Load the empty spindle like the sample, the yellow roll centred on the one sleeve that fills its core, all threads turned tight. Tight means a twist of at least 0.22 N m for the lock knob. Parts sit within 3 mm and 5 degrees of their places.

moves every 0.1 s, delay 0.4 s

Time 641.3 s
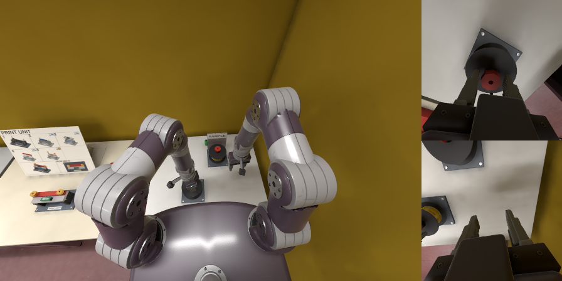C555 R531689338500600500599500517054e536564316 L473705320501600500547500412047e469579308

L500499499500443499500
L500499499500443500500
L500500499500442500500
L500500499500443499500
L500499500500443499500
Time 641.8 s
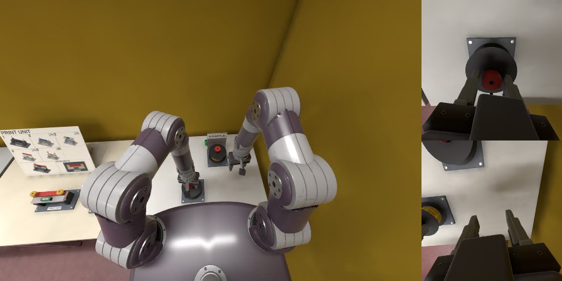C555 R531689337500600500599500517054e536564315 L473705320500600501600500498047e470579310

L499499499500443499500
L499499499500442500500
L500499499500443500500
L500499499500442499500
L500500499500443499500
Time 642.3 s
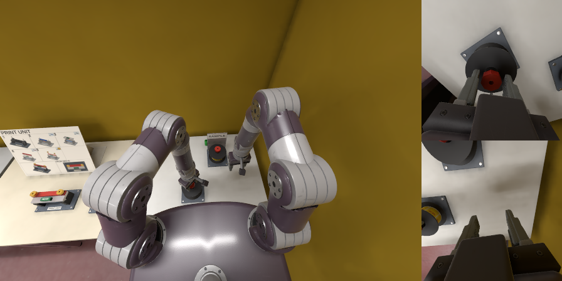C555 R531689337500600500599500517054e535564315 L473705320499600500552500585047e470578311

L500500499500446500500
L500499499500466500500
L500499499500487500500
hold
L500500499500501500479
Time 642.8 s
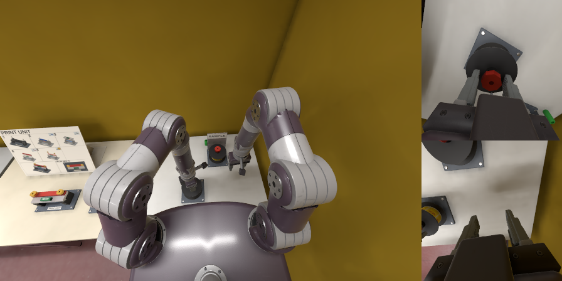C555 R531689337500600500599500517054e535564315 L473705320500600500462500592047e470578311

hold
hold
hold
hold
hold
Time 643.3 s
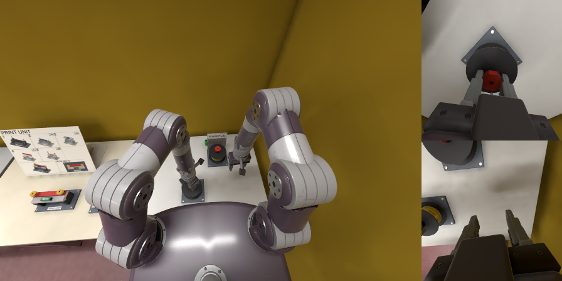C555 R531689337500600500599500517054e536564315 L473705320499600499435500576034e471578312

L500499499500523500500
L500499499500546500500
L500499499500558500500
L500499499501558500500
L500499499501558500500
L500499499501557500500
L500499499501557500500
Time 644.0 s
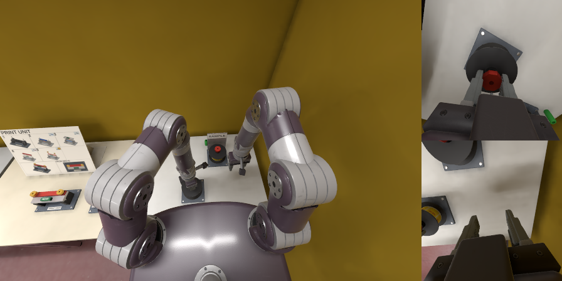C555 R531689337500600500599500517054e536564315 L473705320499600500473500596034e471578312

L500499499501558500500
L500499499501558500500
L500499499501558500500
L500499499501557500500
L500499499501557500500
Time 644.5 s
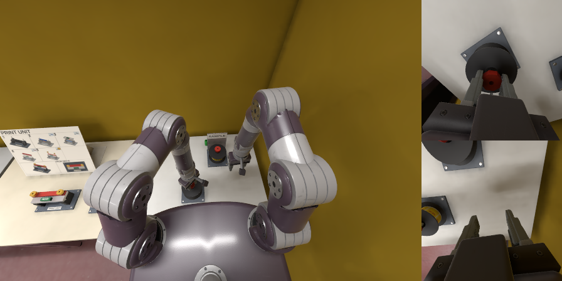C555 R531689337500600500599500517054e536564315 L473705320500600500570500572034e470579311

L500499499501558500500
L500499499501558500500
L500499499501557500500
L500499499501558500500
Re500500501 L500499498501558500500e496502489
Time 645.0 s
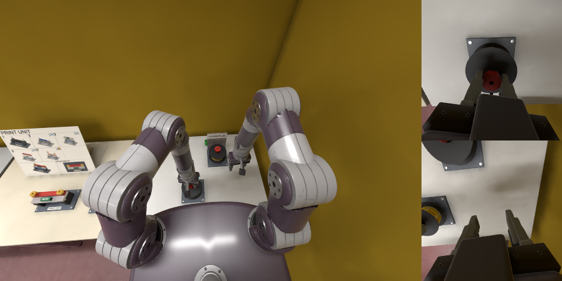C555 R531689337500600500599500517054e536564315 L473705320500600500597500476034e470579310

L500499498501558500500
L500499498501557500500
L500499498501557500500
L500499498501558500500
L500499498501558500500
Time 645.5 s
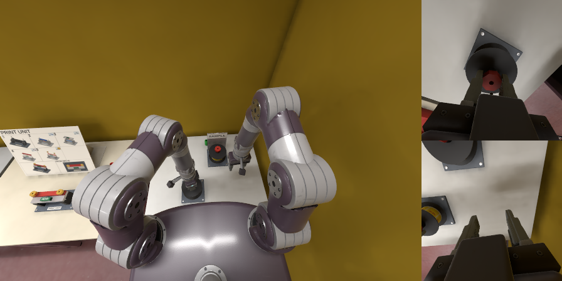C555 R531688337500600500599500517054e536563315 L473705320500600499527499404034e469579307

L500499498501557500500
L500499498500557500500
L500499498500558500500
L500499498500554500500
L500499498500537500500
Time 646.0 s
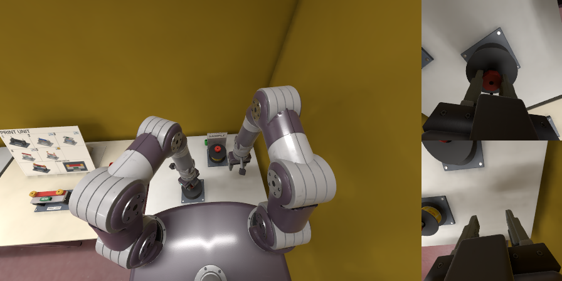C555 R531688337500600500599500517054e535563315 L473705320500600499438499422034e468579306

L499499498500518500513
L499499498500503499500
L500499499501492499500
L500500500500472500500
L500500500500453500500
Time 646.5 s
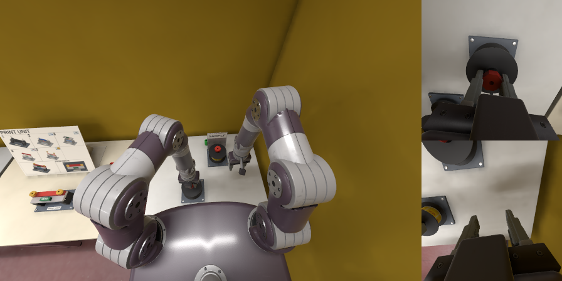C555 R531688337500600500599500517054e536563315 L473705319499600499400499506039e469579307

Re501502496 L500499499500444500500
L500499499500442500500
L500500498500442500500
L500499499500442500500
L500499499500443500500
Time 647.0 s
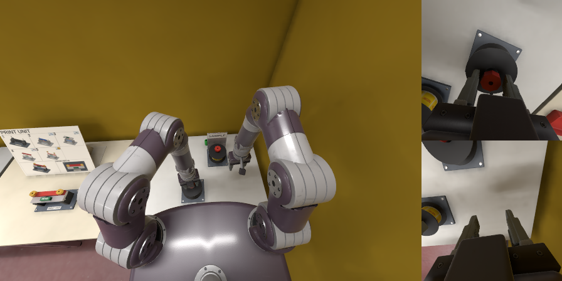C555 R531688337500600500599500517054e536563316 L473705320500600499408500462047e469579309

L500500499500442499500
L500500499500442499500e498501497
L499499499500443499500e500500500
L499499499500443500500e501499502
L500500499500442500500e501500502
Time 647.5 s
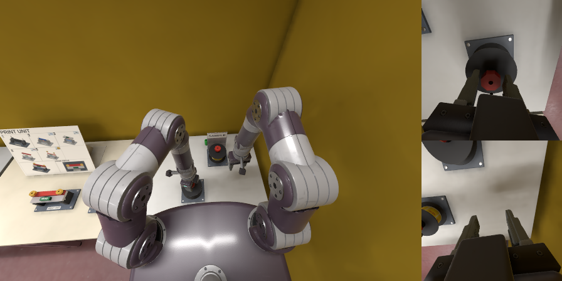C555 R531687337500600500599500517054e536563314 L473704320500600500487500401047e470578311

L500500499500442499500
L500499499500443499500
L500499499500443499500
L500499499499443499500
L500499499500442499500
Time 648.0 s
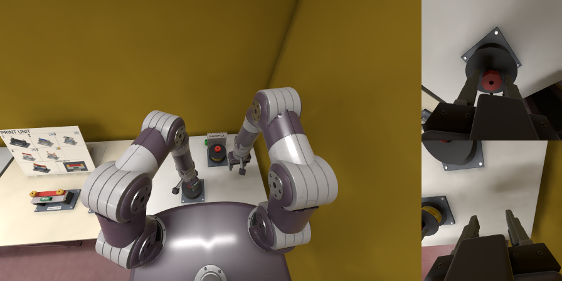C555 R531688337500600500599500517054e536564315 L473705320500600501573500431047e470578310

L500499499500442500500
L500500499500443500500
L500500499500443499500
L499500499500443499500
L499499499500442499500
